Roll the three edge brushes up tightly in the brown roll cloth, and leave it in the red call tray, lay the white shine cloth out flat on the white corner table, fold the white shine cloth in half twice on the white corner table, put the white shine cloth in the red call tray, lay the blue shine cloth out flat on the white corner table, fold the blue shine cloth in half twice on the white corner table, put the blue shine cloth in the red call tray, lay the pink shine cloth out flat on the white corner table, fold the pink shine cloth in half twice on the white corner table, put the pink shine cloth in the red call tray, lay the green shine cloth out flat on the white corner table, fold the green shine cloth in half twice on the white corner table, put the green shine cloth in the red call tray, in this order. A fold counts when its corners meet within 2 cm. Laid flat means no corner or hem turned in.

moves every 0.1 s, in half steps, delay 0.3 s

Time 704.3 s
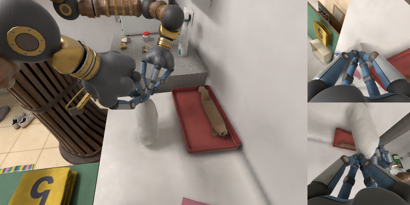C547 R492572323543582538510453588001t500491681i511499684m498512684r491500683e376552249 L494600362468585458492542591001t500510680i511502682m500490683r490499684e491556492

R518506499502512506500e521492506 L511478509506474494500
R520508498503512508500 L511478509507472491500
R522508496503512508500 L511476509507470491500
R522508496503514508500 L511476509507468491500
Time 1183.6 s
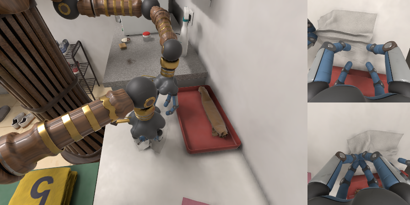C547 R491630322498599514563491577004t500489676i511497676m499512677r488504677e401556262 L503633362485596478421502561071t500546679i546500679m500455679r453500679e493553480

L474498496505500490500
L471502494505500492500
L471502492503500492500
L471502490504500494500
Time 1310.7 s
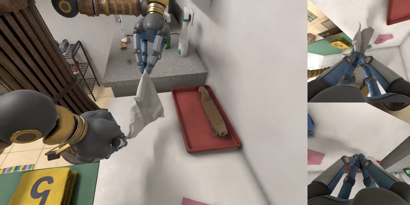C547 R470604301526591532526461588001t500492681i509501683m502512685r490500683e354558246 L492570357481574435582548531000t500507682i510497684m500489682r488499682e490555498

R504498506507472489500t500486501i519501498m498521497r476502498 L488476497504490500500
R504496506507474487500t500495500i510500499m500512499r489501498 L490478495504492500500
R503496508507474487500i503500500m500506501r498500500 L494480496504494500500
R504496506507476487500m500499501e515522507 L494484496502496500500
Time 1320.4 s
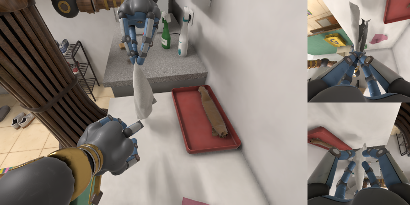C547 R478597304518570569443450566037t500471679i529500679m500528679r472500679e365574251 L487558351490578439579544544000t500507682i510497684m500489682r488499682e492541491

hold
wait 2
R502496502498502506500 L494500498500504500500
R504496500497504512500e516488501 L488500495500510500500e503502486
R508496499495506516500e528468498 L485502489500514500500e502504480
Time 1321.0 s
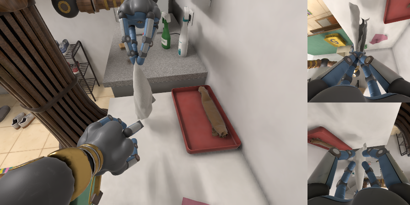C547 R478597304518570569443450566037t500471679i529500679m500528679r472500679e365574251 L487558351490578439579544544000t500507682i510497684m500489682r488499682e492541491

R510494499496508520500 L483502487500518500500e506510473
R512492499496508522500 L477504486500522500500e506512469
R514492497494508525500 L475504484500522500500
R514492497492510527500 L475504484500524500500
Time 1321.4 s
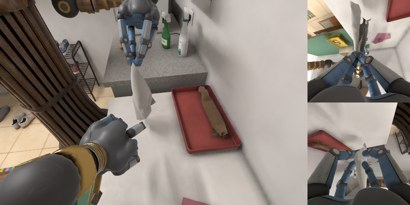C547 R479596303513573567451446569037t500471679i529500679m500528679r472500679e369568251 L485558349485579440582544537000t500507682i510497684m500489682r488499682e493542487

R514492497492510529500 L475502484500526500500
R514494499492510531500 L477504484500528500500
R514492499492510531500e560458517 L479504484498528500500
R512494499492510531500e558460519 L481502487498526500500
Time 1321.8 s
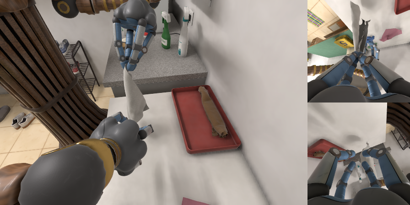C547 R482595302503578563468441574037t500471679i529500679m500528679r472500679e379560252 L479559345474579444587544521000t500507682i510498684m500489682r488499682e494544480

R512494499492510529500e556464522 L485500489500524500500
R510494499492510529500e554468524 L489502491500526500500
R508494499494510529500 L489500493500528500500
R506496502494510525500 L492500495500530500500
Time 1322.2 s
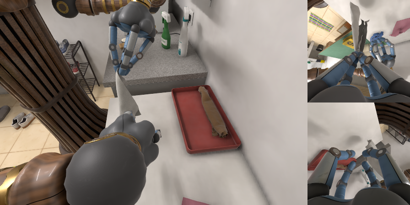C547 R485594301489580559488440579037t500471679i529500679m500528679r472500679e390551255 L475560341463578450590544503000t500507682i510498684m500489682r488499682e494546471

R504498502494508523500 L494498494500530500500e496498454
R500498504494506523500 L491500493500532500500
R497500510494506523500 L491500493500534498500r536501474
R493502515494508521500e532486520 L494502494500534498500
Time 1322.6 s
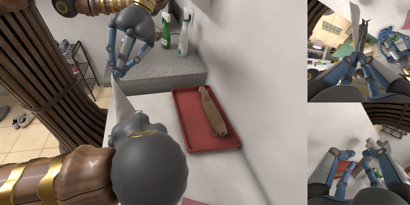C547 R486594300477579557507443582037t500471679i529500679m500528679r472500679e399546259 L473561339453578459588544483000t500507682i510498684m500489682r488499682e494547462

R491498517494508521500e530474518 L494498494500534500500
R488498523496508522500e531478518 L492500495502534500500
R488502527496508522500 L492502495502534500500
R488498527496508520500 L494496494500532498500e487482443
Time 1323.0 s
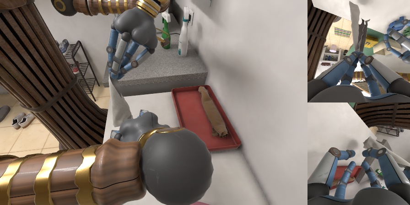C547 R486594302467576555521448583037t500471679i529500679m500528679r472500679e404541263 L472561338444578472581544461000t500507682i510498684m500489682r488499682e492545451

R486502529496506520500e519510513 L494498496500530498500e488470453
R484502529496506520500e526502518 L494498496500528500500e487462457
R484498529496506520500 L496498498500524500500e487458465
R486500529495506518500 L496500500500520498500e489468465
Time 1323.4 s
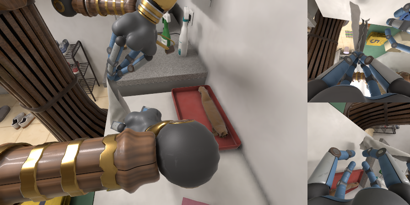C547 R483595307458572555534456583037t500471679i529500679m500528679r472500679e408541265 L470562337439579488569544442000t500507682i510498684m500489682r488499682e490542440

R488500527497504514500 L496498500500516498500e489478469
R488502523497504512500 L496498500500512500500e490480477
R487504519499504510500 L498500502500508500500
R493498515498502506500
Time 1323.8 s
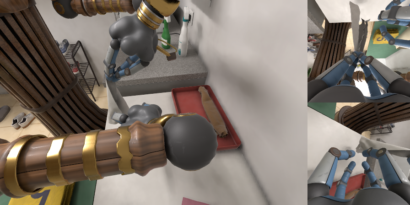C547 R480594313450567555543464583037t500471679i529500679m500528679r472500679e410540267 L470561336438579498558544431000t500507682i510498684m500489682r488499682e488534434

R495498510498502504500 L498500502
hold
hold
hold
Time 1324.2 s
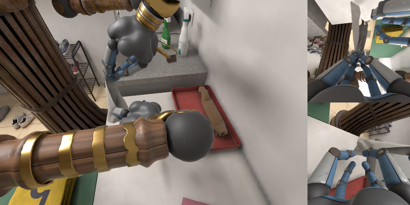C547 R478595316447565555547469582037t500471679i529500679m500528679r472500679e411541267 L470561336438579502554544428000t500507682i511498684m500489682r488499682e487533433

hold
hold
R498498504
hold
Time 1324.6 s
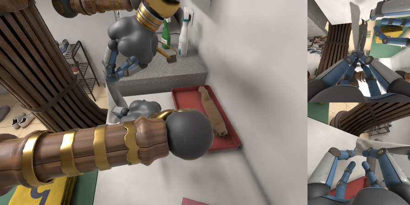C547 R478595316447564555548469582037t500471679i529500679m500528679r472500679e411541267 L470562336438579502554544428000t500507682i511498684m500489682r488499682e487533432

hold
hold
hold
hold
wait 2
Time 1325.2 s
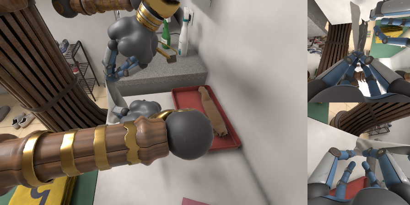C547 R478595316447564555548469582037t500471679i529500679m500528679r472500679e411541267 L470562336438579502554544429000t500507682i511498684m500489682r488499682e487533433

hold
hold
hold
hold
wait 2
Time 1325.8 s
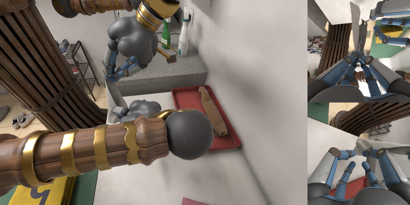C547 R478595316447564555548469582037t500471679i529500679m500528679r472500679e411541267 L470562336438579502554544429000t500507682i511498684m500489682r488499682e487533433

R493506507498502502500t500499500i501500500m500501500r499500500
R487514509496504506500
R483520511494504506500
R481524514493504507500
R479522516493504507500
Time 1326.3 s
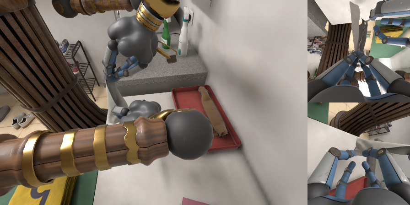C547 R477596317447564555549470582038t500471679i529500679m500529679r471500679e410542267 L470562336438579502554544428000t500507682i511498684m500489682r488499682e487533433

R481520516494504504500t500502500i498500500m500499500r502500500
R483516515t500503498i496500498m500496498r505500498e502508500
R483512517t500501500i498500500m500499500r501500500e502506502 Le497492492
R485510519500500500500e498506500
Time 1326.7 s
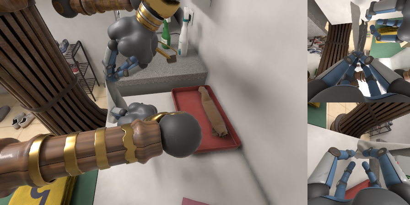C547 R473602319445564554553477582039t500471679i529500679m500529679r471500679e408544265 L470562336438579502554544429000t500507682i511498684m500489682r488499682e487533433

R485510519i501500501
R485508519
R487506517 L498500504
R491502515
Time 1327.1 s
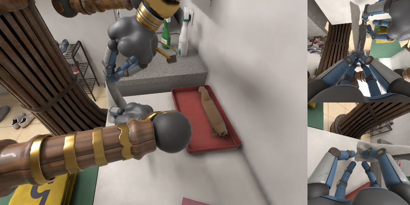C547 R470605323445564554554478581036t500472679i527500679m500528679r473500679e406544264 L470561335438579502554544428000t500507682i511498684m500489682r488499682e487531433

R493500511
hold
hold
Rt500503500i498500500m500497500r503500500
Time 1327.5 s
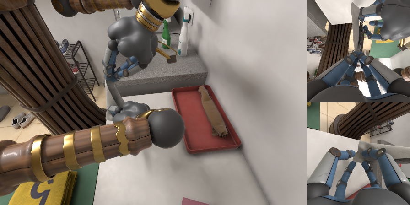C547 R467606326445564554554478581037t500472679i528500679m500528679r472500679e405545263 L470562336438579502554544429000t500507682i511498684m500489682r488499682e487531433

Rt500505500i496500500m500495500r505500500
Rt500505500i495500500r505500500
Rt500505500i495500500m500495500r505500500
Rt500505500i495500500m500495500r505500500
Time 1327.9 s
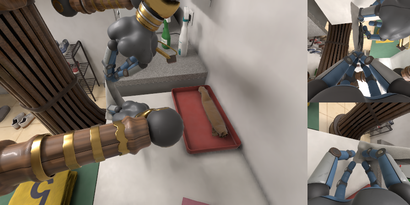C547 R467606326445564554554478581034t500473679i527500679m500527679r473500679e405545263 L470562336438579502554544429000t500507682i511498684m500489682r488499682e487531433

Rt500505500i495500500m500495500r505500500
Rt500505500i495500500m500495500r506500500
Rt500505500i495500500m500495500r506500500
Rt500505500i495500500m500494500r506500500
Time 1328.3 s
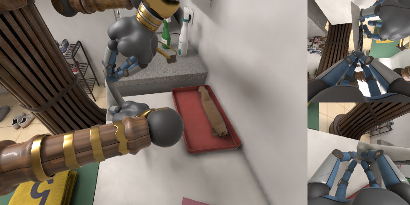C547 R467606326445564554554478581022t500480679i521500679m500521679r479500679e405545263 L470562336438579502554544429000t500507682i511498684m500489682r488499682e487531433

Rt500505500i495500500m500494500r506500500
Rt500505500i494500500m500494500r506500500
Rt500505499i494500499m500494499r507500499
Rt500506499i493500499m500493499r508500500
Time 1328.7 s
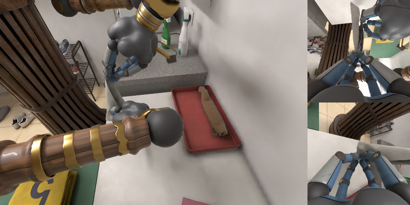C547 R467606326445564554554478581010t500486679i516500679m500515679r486500680e405545263 L470562336438579502554544429000t500507682i511498684m500489682r488499682e487531433

Rt500507499i492500499m501491500r509500500
Rt500507499i490501500m501490500r510500498
Rt500509499i489501499m501488498
Rt500511496i486500493m500485493r514500494
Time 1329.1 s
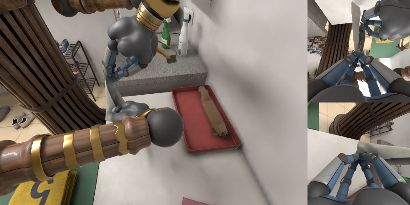C547 R467606326445564554554478581004t500489680i513499681m499513681r489500682e405545263 L470562336438579502554544429000t500507682i511498684m500489682r488499682e487531433

Rt500518489i474500486m499473486r527500486
Rt500525483i463500477m500461477r539499477
Rt500527482i460500475m500458474r541499474
Ri460500474m499459474
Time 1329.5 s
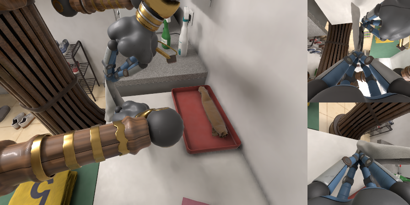C547 R467606326445564554554478581001t500490683i511500684m500511684r489501684e405545263 L470562336438579502554544429000t500507682i511498684m500489682r488499682e487531433

Rr540500474
hold
hold
hold
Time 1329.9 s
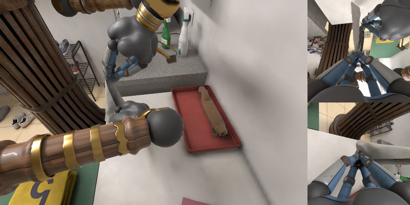C547 R467606326445564554554478581000t500490682i510499684m501509683r491500683e405545263 L470562336438579502554544429000t500507682i511498684m500489682r488499682e487531433

hold
hold
hold
hold
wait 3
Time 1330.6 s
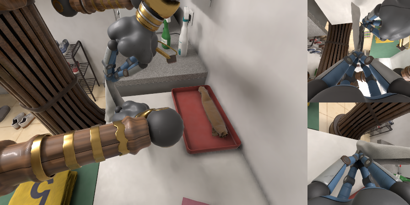C547 R467606326445564554554478581000t500490682i510499684m501509683r491500683e405545263 L470562336438579502554544429000t500507682i511498684m500489682r488499682e487531433

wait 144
R504496500498500498500 L499500510500496498500
R508494495498502496500 L501502516500490496500
R509492493495502492500 L506504522500486494500
R511490491495502490500 L506506524499484492500
R513488489495504490500 L506506528501480490500
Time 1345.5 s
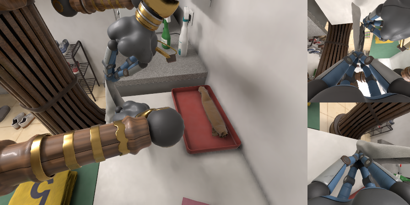C547 R468606325446565554554478581000t500490682i510499684m501509683r491500683e405545263 L470562337440580499558543431000t500507682i511498684m500489682r488499682e488531436

R515488489495504490500 L508508529501478490500e512494551
R517488489493504489500 L509510531501476490500e511492557
R519488488493506489500 L509510533501476490500
R519486488493506489500e500482500 L509508533499474490500
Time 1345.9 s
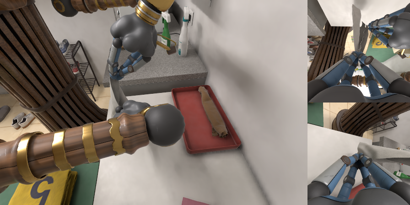C547 R472604322452571552554477581000t500490682i510499684m501509683r491500683e404542262 L472564342446584492570539440000t500506682i510497684m500489682r488499682e491530447

R517486489493504487500e496478498 L509508531499474488500
R517488491493504487500t500503497i496501495m500497496r503501496 L509510533501474488500
R517490493493506487500i497500495m500498496r502501496 L509512531501474490500
R516490497493506487500t500503497m501498495 L510512527501476490500
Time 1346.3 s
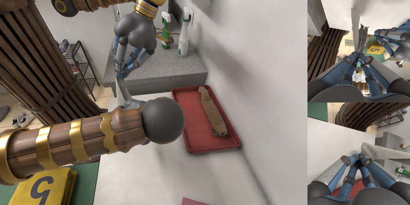C547 R477602319461577550555476580000t500490682i510499684m501509683r491500683e402538261 L475567348456588482583533455000t500506682i510497684m500489682r488499682e493528462

R516490499493504487500t500505497i493500495m501494495r506500495 L510510527501478490500
R514492503493504489500t500505497i491500495m501492495r508500495 L510510525501478490500
R515494507493506487500t500506497i490500495m501490495r509500495 L510512525501476490500e495480539
R513494507493506487500e496486498 L510512525501476488500e495482537
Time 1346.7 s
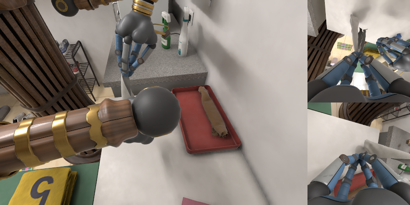C547 R481600317471583547555475579002t500490680i512500682m501512681r489501682e400535260 L477570354467591476593526472000t500506682i510497684m500489683r488499682e493526472

R512492505491506487500t500505497m500491495 L510512523501474488500e495484535
R515492509491506485500 L512512523501474488500
R515494511493504485500i491500495 L512514523501476488500
R515492509493504485500r508500495 L512512523499476490500
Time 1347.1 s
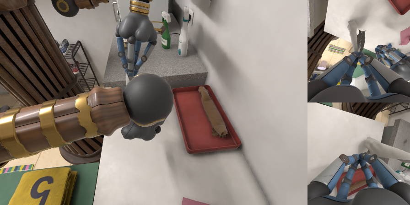C547 R485600318481588543556474579001t500491680i512501681m501512681r489502681e398531259 L480573358480594472598518491000t500506682i510497684m500488683r488499682e492522481

R513492507493506485500 L510512521501476490500
R511494507495506486500t500504497i492500495 L508512519501480490500e493480515
R509496507495504488500 L505510516501482492500e495482510
R507496507495502492500 L507506511500486494500e497490508
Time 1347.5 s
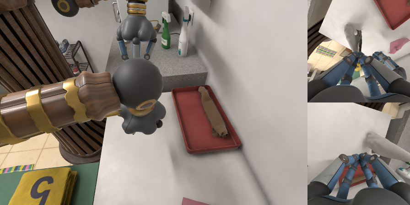C547 R489599319492592538556472578001t500491680i512501681m501512681r489502681e395529258 L484577363493595471599510510000t500506682i510497684m500488683r488499682e490518487

R504496506498502494500m500492495 L505506510500490496500
R502498504i492500496m499492495r507500496
hold
hold
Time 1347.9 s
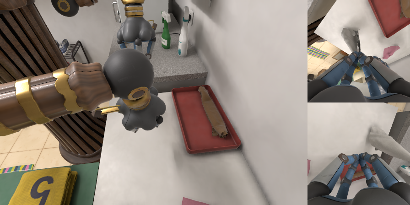C547 R491598320499593536556471578002t500490679i512501681m501512681r489501681e394527257 L486579365501596471598505520000t500506682i510497684m500489683r488499682e489514490

Ri493500496
Rt500504498m500492496r507499496
hold
hold
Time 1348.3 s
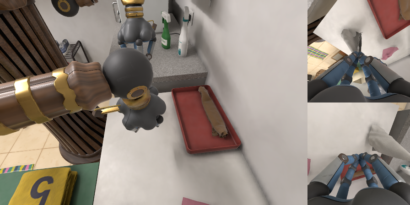C547 R491598320500593536556470577002t500490679i512501681m501512680r489501681e394527257 L486579365502596471598505521000t500506682i510497684m500489683r488499682e489514490

hold
Rt500503497i493501496
Re508508503
Rm500493495e506532500
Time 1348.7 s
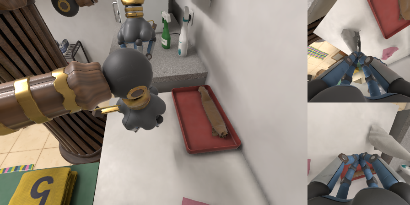C547 R491598320500593536556470577002t500490679i512501680m501512680r489501680e394527257 L486579365501596471598505521000t500506682i510497684m500489683r488499682e489514490

Rr506500496e510556499
R498498502498500500500m499493496e510558501
Re512560503
Ri494500497e510562503
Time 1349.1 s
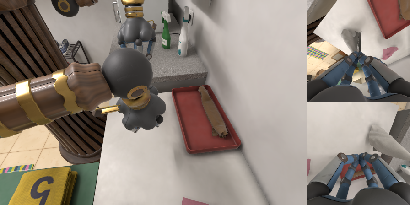C547 R491598320500593536556470577002t500490678i512501680m501512680r489501680e394533257 L486579365502596471598505521000t500506682i510497684m500489683r488499682e489514490

Rr506499497e511558507
Re513556509
R498500502
Rm500494496
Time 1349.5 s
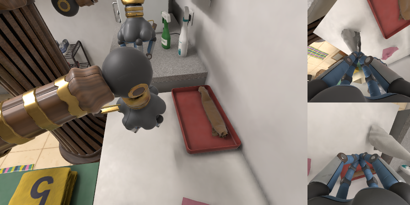C547 R491598320500594535556471578002t500490678i512501680m500512680r488501680e395545257 L486579365501596471598505521000t500506682i510497684m500489683r488499682e489514490

Rt500503498
Ri495501497
hold
hold
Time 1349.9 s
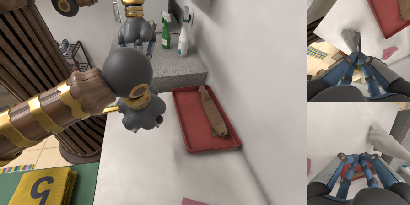C547 R491598320500594535556471578003t500490678i512500680m500512679r488501680e395548258 L486579365501596471598505521000t500506682i510497684m500489683r488499682e489514490

Rt500495499i501501498m499501498r500499498
Rt500496499i499501497m499499497r502499497
Rt500497499
Rt500501499i496501497m500496497r505500497
Rt500509495i485501491m500485491r515501490 Le506520496
Rt500515490i476501483m500476483r525501482 Le510540495
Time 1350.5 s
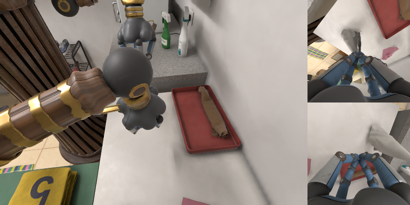C547 R491598320500594535556471578007t500486677i512501678m500513678r488500678e395548258 L486579365501596471598505521000t500506682i510497684m500489683r488499682e489514490

Rt500512493i480501487m500480487r520501486 Le513556489
Rt500505497i490501494m500490493r511500493 Le513562487
Rt500498501i500501500m500499499r501500499 Le509554489
Rt500497501i502500501m500501500r499500500 Le507546487
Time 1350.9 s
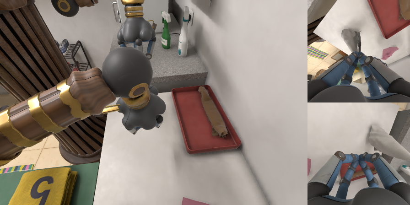C547 R491598320500594535556471578002t500489675i509500676m500511676r491500676e395548258 L486579365501596471598505521000t500506682i510497684m500489683r488499682e491521489

Rr500499500
hold
Rt500504498i493500496m500492496r508500496
Rt500512493i483501488m500482488r518500487
